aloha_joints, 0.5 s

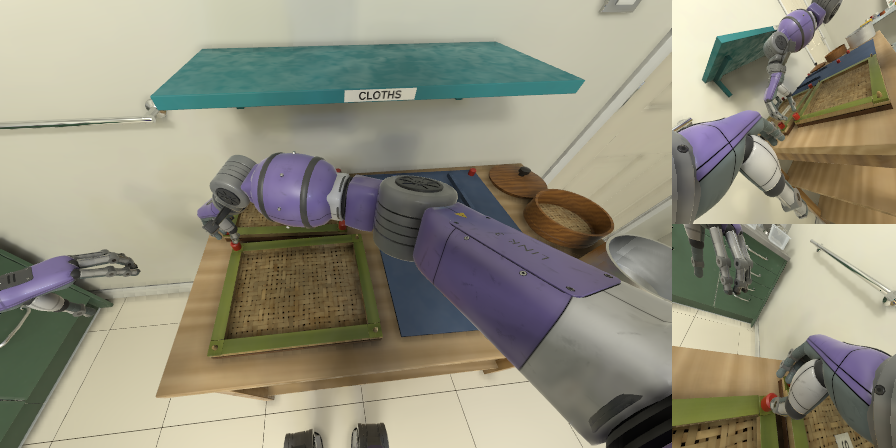R joints 93 -7 -85 62 61 -50 12, 510 232 72, 0 0 -100, 50 87 0, 30, tips 15 24 124, 24 69 125, 6 69 125, -10 42 59. L joints 14 40 39 91 94 -89 -70, 378 428 88, 23 -26 -94, -62 71 -34, 92, tips 15 7 125, 21 -100 126, 4 -100 125, -12 -101 122. Torso joints 454. Base. Head -5 50. Camera 153 -7 516, 64 -6 -77, -9 -100 0
[0.244, 0.705, 0.679, 1.589, 1.638, -1.561, -1.213, 0.96, 0.015, 0.007, 0.125, 0.021, -0.100, 0.126, 0.004, -0.100, 0.125, -0.012, -0.101, 0.122, 1.615, -0.129, -1.489, 1.084, 1.067, -0.881, 0.210, 0.31, 0.015, 0.024, 0.124, 0.024, 0.069, 0.125, 0.006, 0.069, 0.125, -0.010, 0.042, 0.059, 0.454, 0.000, 0.000, 0.000, -0.086, 0.871]

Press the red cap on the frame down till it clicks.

[0.248, 0.707, 0.675, 1.583, 1.638, -1.561, -1.215, 0.96, 0.015, 0.007, 0.125, 0.021, -0.100, 0.126, 0.004, -0.101, 0.125, -0.012, -0.101, 0.122, 1.592, -0.177, -1.489, 0.988, 1.075, -0.848, 0.159, 0.34, 0.015, 0.024, 0.124, 0.023, 0.070, 0.125, 0.007, 0.071, 0.125, -0.010, 0.041, 0.065, 0.454, 0.000, 0.000, 0.000, -0.085, 0.871]
